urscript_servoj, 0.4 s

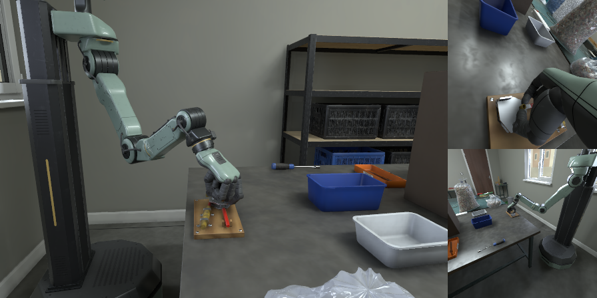R joints 56 34 87 4 -90 -7, 481 -531 29, -7 8 -99, 67 -73 -11, 6, tips 22 38 128, 24 72 129, 8 54 76, -13 52 67. Torso joints 484. Base. Camera 316 -1266 361, 22 95 -22, 97 -22 1
servoj([0.9751, 0.5875, 1.5112, 0.0782, -1.5644, -0.1288])
rq_move(242)
set_thumb([0.022, 0.038, 0.128])
set_index([0.024, 0.072, 0.129])
set_middle([0.008, 0.054, 0.076])
set_ring([-0.013, 0.052, 0.067])
set_torso([0.484])
set_base([0.000, 0.000, 0.0000])

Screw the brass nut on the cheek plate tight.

servoj([1.0769, 0.7122, 1.2620, 0.4752, -1.6400, -0.7743])
rq_move(244)
set_thumb([0.022, 0.039, 0.128])
set_index([0.024, 0.073, 0.130])
set_middle([0.008, 0.053, 0.076])
